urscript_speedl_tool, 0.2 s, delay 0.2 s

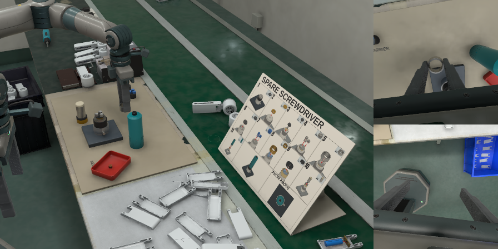R -386 660 714, 0 100 0, 19 0 -98, 128. L -218 806 1313, 0 100 0, 40 0 -92, 39. Base. Camera 897, 0 56 83, 100 0 0

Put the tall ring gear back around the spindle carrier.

speedl(in_tool([0.000, 0.000, 0.000, 0.00, 0.00, 0.00]), a=5) # right
rq_move(0) # right
speedl(in_tool([-0.156, 0.047, 0.007, 0.00, 0.00, 0.00]), a=5) # left
rq_move(198) # left
set_base([0.000, 0.000, 0.00])
